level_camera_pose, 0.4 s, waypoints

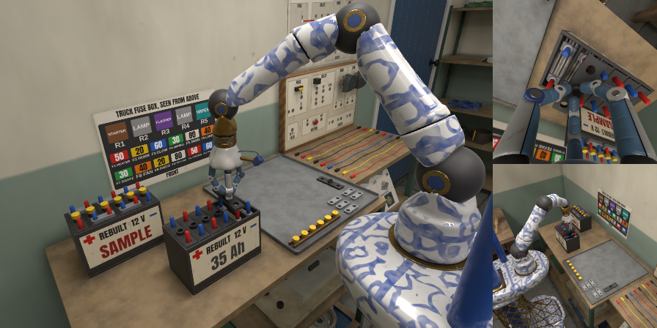R -72 450 732, -3 100 4, -77 0 -64, 15, tips 0 -15 146, 16 8 145, -12 5 144. Base. Camera 666, -2 45 90, 100 4 0
R482612433497600504423500436015t500500500i500500500m500500500 B500500500

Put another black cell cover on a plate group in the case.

R482613434504600499427502432000t499516491i485487490m511490493
